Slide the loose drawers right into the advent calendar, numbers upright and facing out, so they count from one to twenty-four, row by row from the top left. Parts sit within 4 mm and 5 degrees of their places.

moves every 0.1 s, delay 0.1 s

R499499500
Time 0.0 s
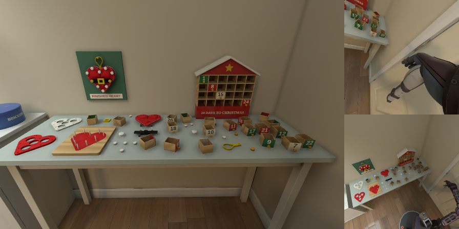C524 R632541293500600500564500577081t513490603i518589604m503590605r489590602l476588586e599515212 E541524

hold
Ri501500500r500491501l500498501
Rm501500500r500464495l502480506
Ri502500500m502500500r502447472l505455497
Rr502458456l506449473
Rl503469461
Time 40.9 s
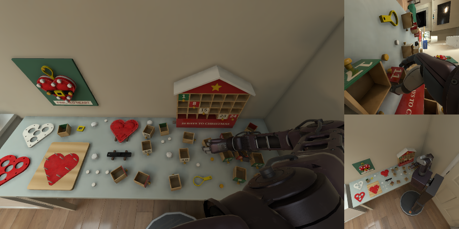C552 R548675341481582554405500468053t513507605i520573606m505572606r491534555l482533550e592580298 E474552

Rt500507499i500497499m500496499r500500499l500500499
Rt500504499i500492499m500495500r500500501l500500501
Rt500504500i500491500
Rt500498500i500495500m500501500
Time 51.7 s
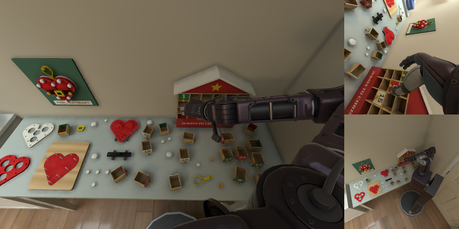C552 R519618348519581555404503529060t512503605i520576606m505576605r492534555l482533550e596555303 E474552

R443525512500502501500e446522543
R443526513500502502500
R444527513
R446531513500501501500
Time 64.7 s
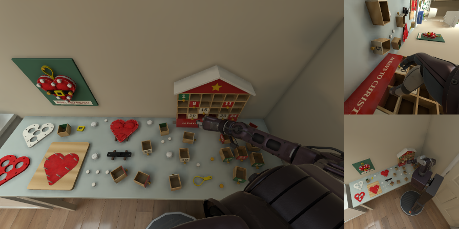C552 R544653362501565576400500501061t513503605i520576605m505576605r492533556l482532550e595590282 E474552

R558492495496501500500e507500475
R561492495496501500500e506497481
R560494491495502500500e507494486
R559496484494502499500e508491487
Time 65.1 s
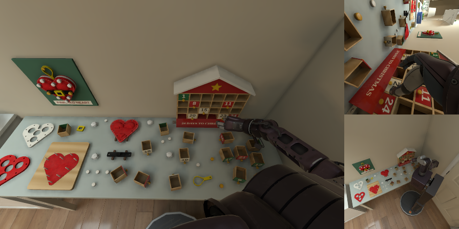C552 R568650359501569572400499502061t513503605i520576605m505576605r492533556l482532550e599591270 E474552

R555500477492502499500e507492487
R547504466492502500500e507492481
R538507456492503500500e507492474
R528510448493502500500
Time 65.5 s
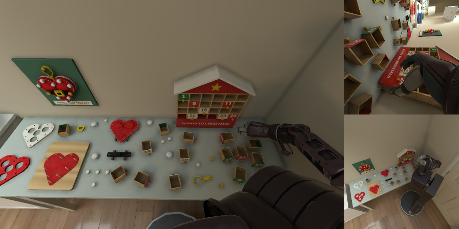C552 R589651348502576564400499504061t513503605i520576605m505576605r492533556l482532550e602587264 E474552

R520513446494502500500
R515518452495501500500
R512521462496501500500
R509521475
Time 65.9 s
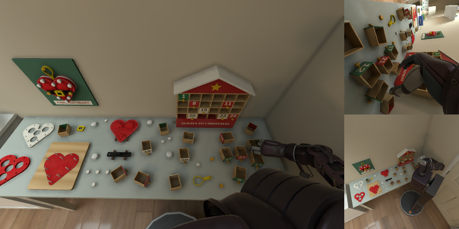C552 R598657328503581558400500506061t513503605i520576605m505576605r492533556l482532550e603585251 E474552

R506518485
R504513492
R502508496
hold
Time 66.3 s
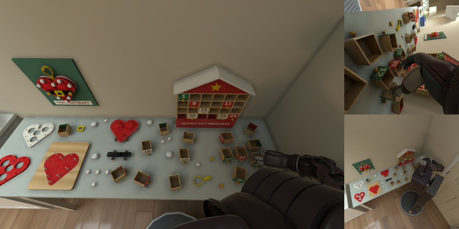C552 R601663322504582557400500507061t513503605i520576605m505576605r492533556l482532550e600589247 E474552

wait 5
R498500501
hold
R499499501
R499499501
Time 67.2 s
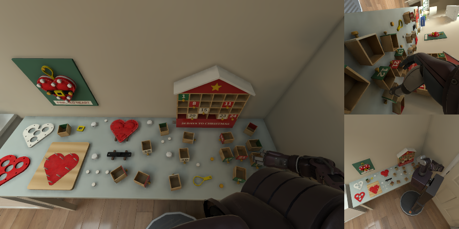C552 R601664322504582557400500507061t513503605i520576605m505576605r492533556l482532550e600589248 E474552

hold
R499505500
R499514500
R498522500
R498523501
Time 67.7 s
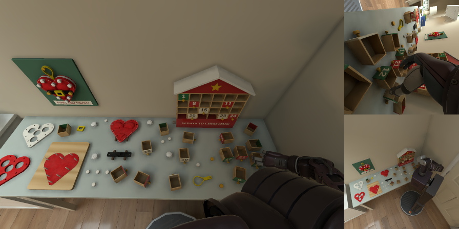C552 R601666322504582557400500507061t513503605i520576605m505576605r492533556l482532550e599591249 E474552

R499519501t500502500i500498500m500499500
R499514500t500509500i500495500m500496500r500500499l500501499
R499508499t500503500i500498500m500498500r500501500l500501500
R499503500t500509500i500495500m500494500r500501499l500500499
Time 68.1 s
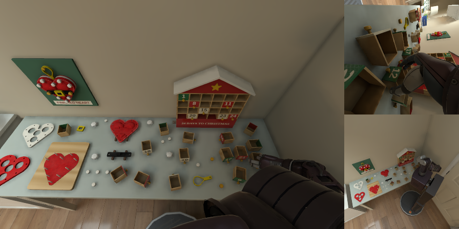C552 R601674322503582557400500507056t513505605i520573605m505575605r492533555l482533550e596597253 E474552

Rt500499500i500499500m500499500r500500501l500500501
hold
Rt500504500i500495500m500495500
Rt500504500m500495500
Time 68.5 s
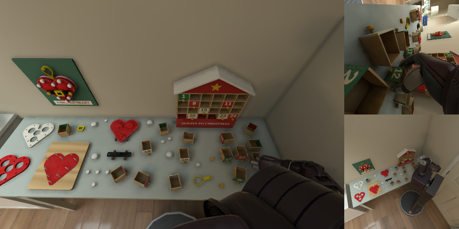C552 R601675322504582557400500507050t513508605i520571605m505572605r492534556l482533550e595597254 E474552

Rt500504500i500495500m500495500
Rt500499500i500501500m500495500
Rt500506499i500497500m500498500r500500499l500500499
Rt501514498i499494499m500496499r500500497l500500498
Rt501520496i499491499m500494498l501500498
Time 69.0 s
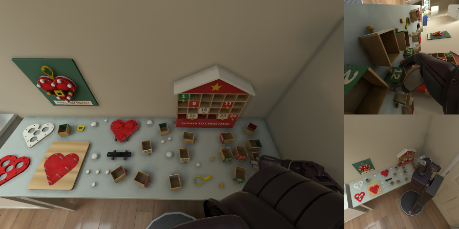C552 R601675322504582557400500507044t513510605i520567605m505566605r492534556l482533550e596597253 E474552

Rt501518497m500492498r500500497l501500498
Rt501519497i499489499m500490498l501500498
Rt501518497r500500498
Rr500500498l500500498
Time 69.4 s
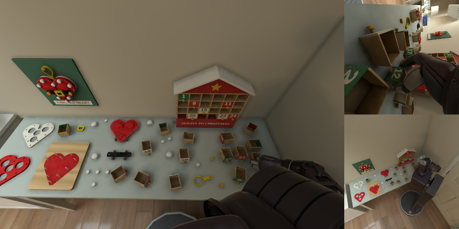C552 R601675322504582557400500507041t513513604i520566605m505566605r492534552l483533547e596597253 E474552

hold
Rt501519496i500490498m500491498r500500498l500500498
R498498501
R494491505r500501498l500501498
R489483511500500499500
